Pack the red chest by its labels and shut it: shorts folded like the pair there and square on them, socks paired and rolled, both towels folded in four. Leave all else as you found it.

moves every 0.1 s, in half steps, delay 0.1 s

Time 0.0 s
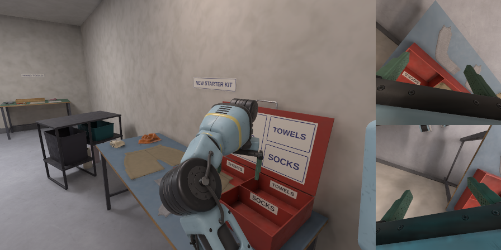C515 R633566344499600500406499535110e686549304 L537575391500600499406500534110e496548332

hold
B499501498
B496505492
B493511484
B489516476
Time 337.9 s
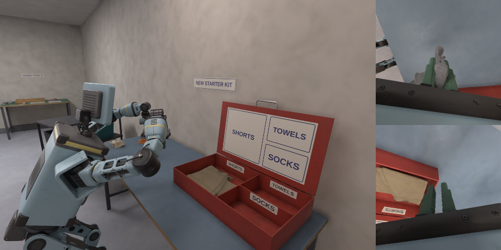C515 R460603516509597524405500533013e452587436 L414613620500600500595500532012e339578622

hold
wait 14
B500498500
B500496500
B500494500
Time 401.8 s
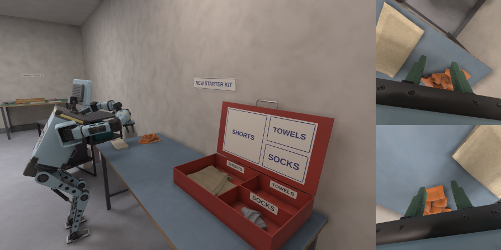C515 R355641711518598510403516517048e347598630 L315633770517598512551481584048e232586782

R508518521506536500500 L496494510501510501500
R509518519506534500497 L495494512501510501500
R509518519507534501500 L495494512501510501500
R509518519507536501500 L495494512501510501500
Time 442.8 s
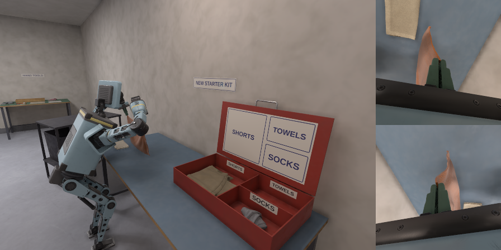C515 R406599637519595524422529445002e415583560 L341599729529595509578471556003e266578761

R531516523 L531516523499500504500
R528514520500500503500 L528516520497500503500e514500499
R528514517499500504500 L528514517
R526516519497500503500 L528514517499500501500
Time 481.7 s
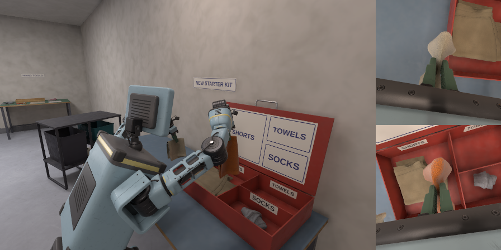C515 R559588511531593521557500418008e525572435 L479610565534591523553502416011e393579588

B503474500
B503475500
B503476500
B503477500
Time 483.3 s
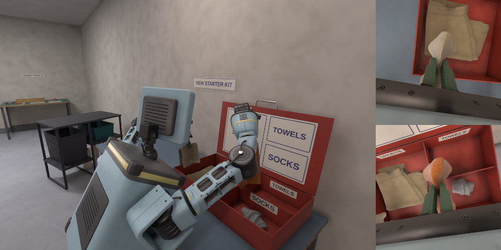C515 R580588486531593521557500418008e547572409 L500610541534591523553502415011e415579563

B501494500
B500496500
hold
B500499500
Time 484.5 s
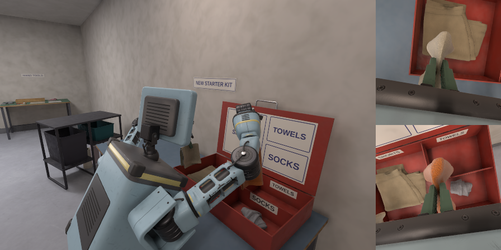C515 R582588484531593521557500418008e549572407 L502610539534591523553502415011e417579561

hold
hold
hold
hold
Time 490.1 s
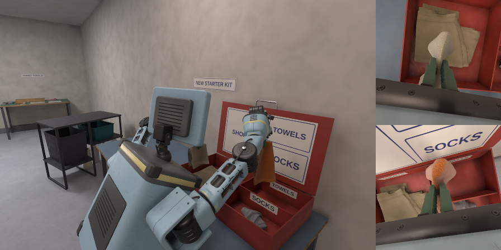C515 R605592500534591524558499418008e554574424 L515610537533591523554502416011e430579559

R508516515501502501500
R508516515
R506510508499500501500
hold
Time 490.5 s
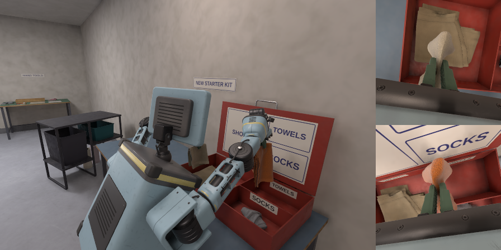C515 R607596503534591524557500418008e551576429 L515610537533591523554502416011e430579559

hold
hold
hold
hold
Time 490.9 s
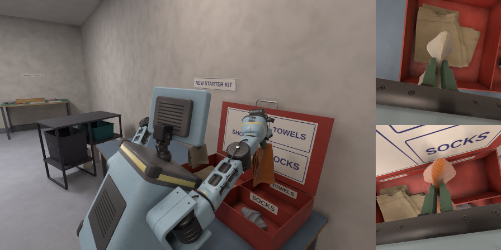C515 R607596503533591523557500418008e550577431 L515610537533591523554502416011e430579559

hold
hold
hold
hold
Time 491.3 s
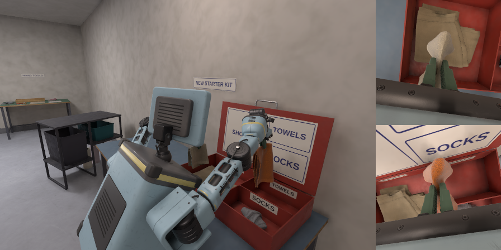C515 R607596503533591523557500418008e550577431 L515610537533591523554502416011e430579559

hold
hold
hold
hold
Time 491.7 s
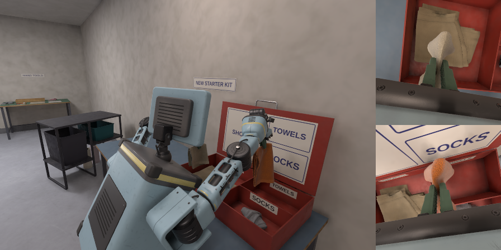C515 R607596503533591523557500418008e550577431 L515610537533591523554502416011e430579559

hold
hold
hold
hold
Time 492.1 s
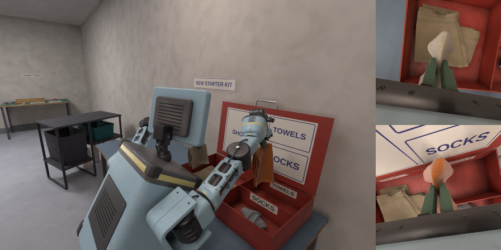C515 R607596503533591523557500418008e550577431 L515610537533591523554502416011e430579559

hold
hold
hold
hold
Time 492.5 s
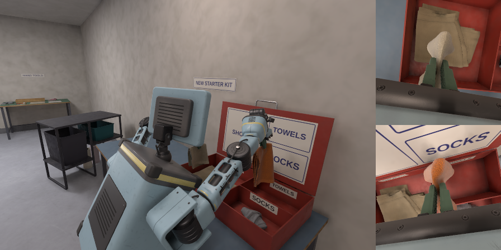C515 R607596503533591523557500418008e550577431 L515610537533591523554502416011e430579559

hold
hold
R497518503499500501500
R494536503
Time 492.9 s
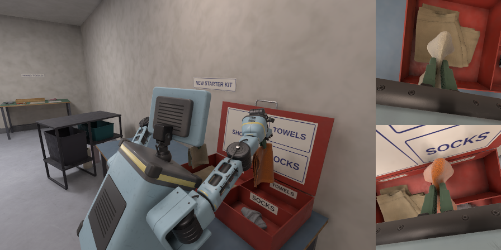C515 R607597503533591523557500418008e550577431 L515610537533591523554502416011e430579559

R496542504497500503500
R494542503497500506500
R492542506497500506500
R493540505
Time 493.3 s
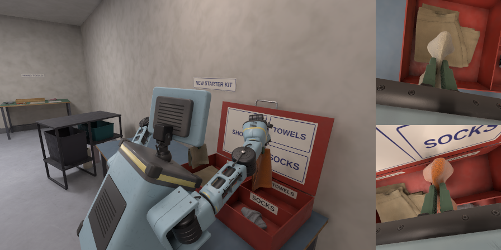C515 R606606504531593521557500418008e554581429 L515610537533591523554502416011e430579559

R495536506499500501500
R495532506499500501500e507508498
R495530509499500501500
R495528509
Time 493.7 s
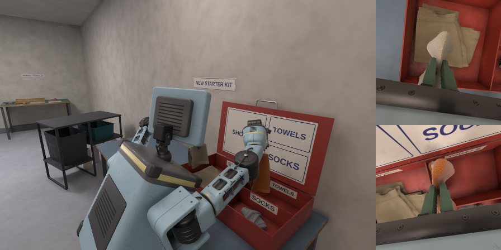C515 R604613505529593520557500418008e557585427 L515610537533591523554502416011e430579559

R493530507499500501500
R495530509
R495530509
R495526506
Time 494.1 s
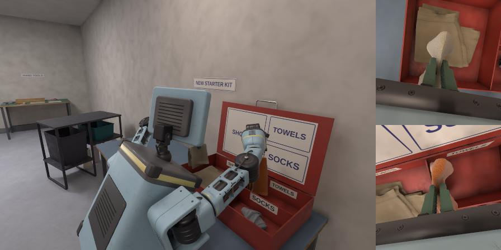C515 R603620507529594520557500418008e558588428 L515610537533591523554502416011e430579559

R503522494499500501500
R511516485
R512512481
R513512480
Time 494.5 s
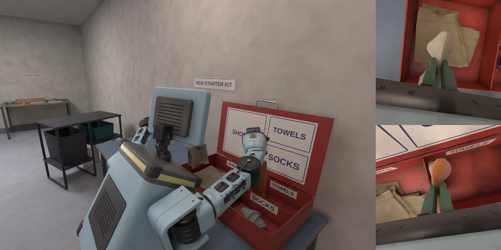C515 R604625506528594519557500418008e560590426 L515610537533591523554502416011e430579559

R513512480
R512512481
R513512482
R515512481
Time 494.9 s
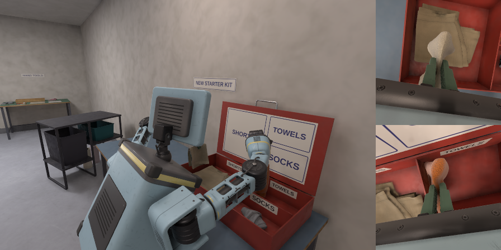C515 R607627501528594519557500418008e564592421 L515610537533591523554502416011e430579559

R513510480
R513512480
R515518481501500501500
R515522481e512506473
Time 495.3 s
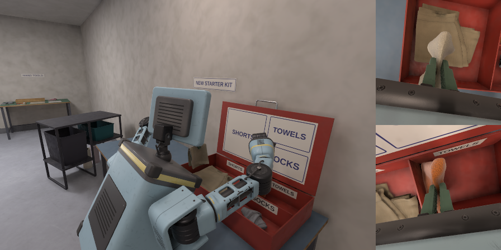C515 R610630497528594520557500418008e567594417 L515610537534591523554502416011e430579559

R512524481503498503500
R513522480
R513522480
R513524480501500501500
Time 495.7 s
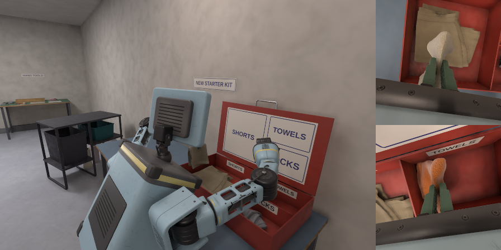C515 R613635493527594521558502419008e570596411 L515610537534591523554502416011e430580559

R515524481503500503500
R515524481503498503500
R512524481
R512524481503498500500
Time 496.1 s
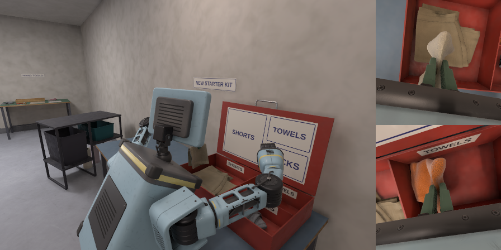C515 R616640489526594523558504419008e573600406 L515610537534591523554502416011e430580559

R513524480503500503500
R513524480503500503500
R513522482503498503500
R515524481
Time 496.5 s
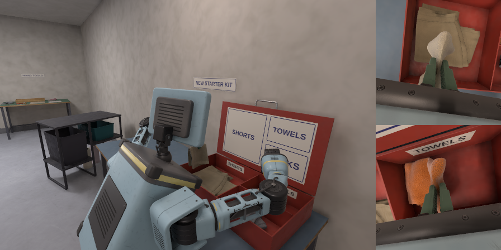C515 R619646484524594525559506420008e575603401 L515610537533591523554502416011e430580559

R513524480503500503500
R512522481
R508514488
R503504497500498500500
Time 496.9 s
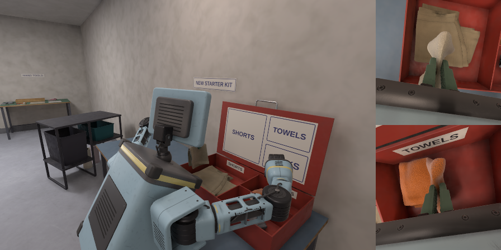C515 R622651480523594526559508420008e576606397 L515610537533591523554502416011e430580559

hold
hold
hold
hold
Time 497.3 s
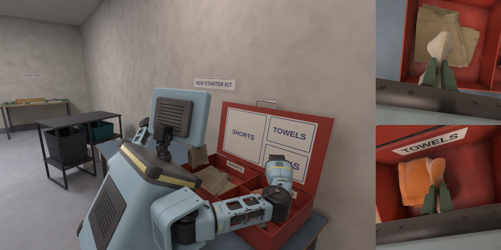C515 R622651480523594526560508420008e576607397 L515610538533591523554502416011e430580559

hold
hold
hold
R504508493
R509518484
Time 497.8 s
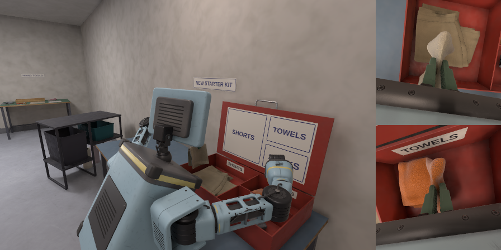C515 R622651480523594526560508420008e576607397 L515610537533591523554502416011e430580559

R513522480
R513520482
R513520482500502500500
R512520481499502499500e501502484
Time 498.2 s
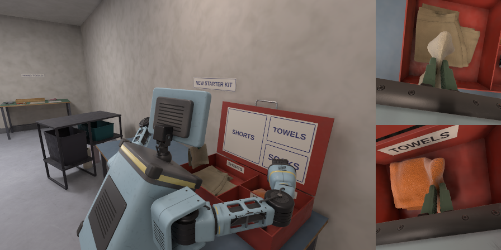C515 R625656476523594526560508420008e577609394 L515610537533591523554502416011e430580559

R512518481
R513518482
R513522482
R511520485499500499500
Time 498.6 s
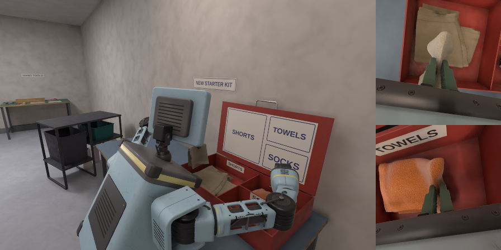C515 R628660472524594525559507420008e577610391 L515610537533591523554502416011e430580559

R509520487
R508520488
R509520487
R509520487
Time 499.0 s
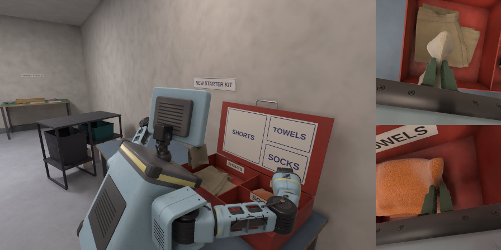C515 R630665469525594525559506420008e578612389 L515610537533591523554502416011e430580559

R509520487499502499500
R509518487
R505512491
hold
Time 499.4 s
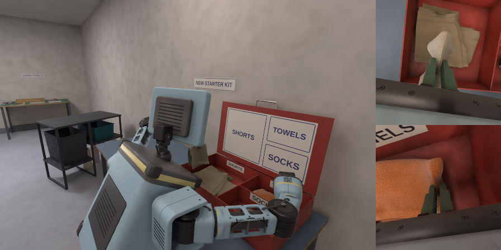C515 R632669466525594524559505419008e578614388 L515610538533591523554502416011e430580559

hold
hold
hold
hold
R500500500500500500510
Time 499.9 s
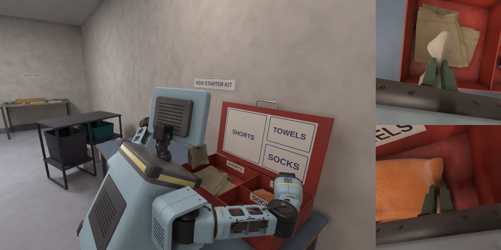C515 R632669466525594524559505419008e578615388 L515610537533591523554502416011e430580559

R499498501
hold
R499498501500500500497
hold
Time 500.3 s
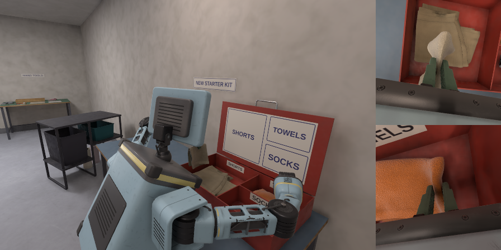C515 R632669466525594524559505419018e578615388 L515610537533591523554502416011e430580559

R500498500500500500496
R500498500500500500509
hold
hold
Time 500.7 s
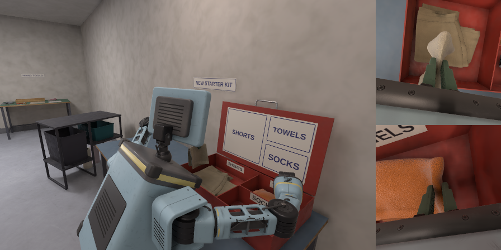C515 R632668466525594524559505419023e578614388 L515610537533591523554502416011e430580559

hold
R499500501500500500508
hold
R500498500
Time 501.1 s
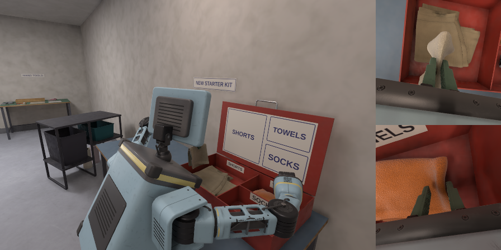C515 R632668466525594524559505419032e578614388 L515610537533591523554502416011e430580559

R501492499
R501484499
R501482499
R503482497500500500503
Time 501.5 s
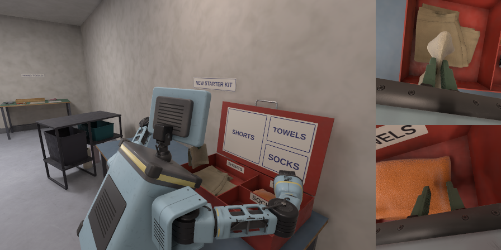C515 R632666466525594524559505419032e578614388 L515610537533591523554502416011e430580559

R505486491
R508488488501500501500
R508488488
R508488488501498501504
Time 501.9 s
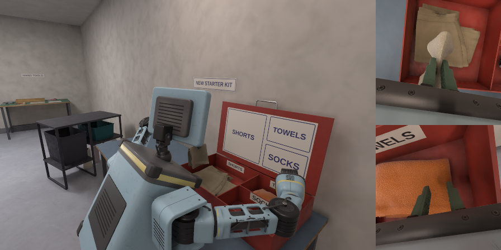C515 R633663464525594524559506419032e578613387 L515610537533591523554502416011e430580559

R509490487
R508488488
R500478492
R491468495499502499500e501476493
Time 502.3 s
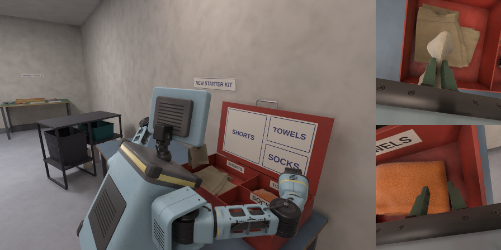C515 R635660462524594525559506420036e578612385 L515610537533591523554502416011e430580559

R486462498497502497500
R486462501494502497500
R482464508
R474462517499500499500
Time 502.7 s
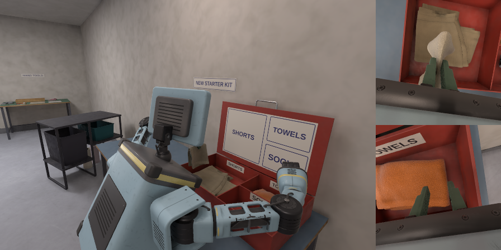C515 R632652461526594522558503419036e578607384 L515610537533591523554502416011e430579559

R470460521499500499500
R471460522499502499500
R471460522499502499500
R471462520
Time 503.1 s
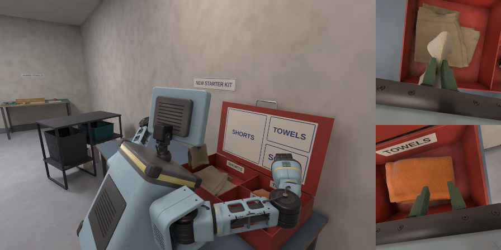C515 R626643466527594521558502418036e577603386 L515610537533591523554502416011e430579559

R473462521497500500500
R474464519496500499500
R483478512
R493492505
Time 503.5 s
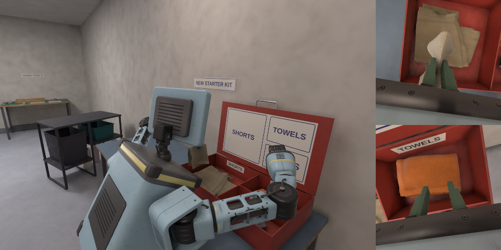C515 R620635470528594519557500418036e577598390 L515610538533591523554502416011e430579559

hold
hold
hold
hold
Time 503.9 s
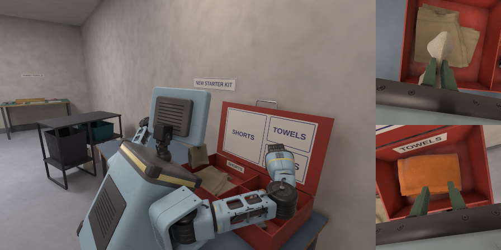C515 R619635470528594519557500418036e576598390 L515610537533591523554502416011e430579559

hold
hold
hold
hold
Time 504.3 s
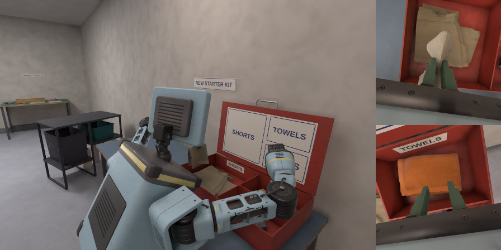C515 R620635470528594519557500418036e576598390 L515610537533591523554502416011e430579559

hold
hold
hold
hold
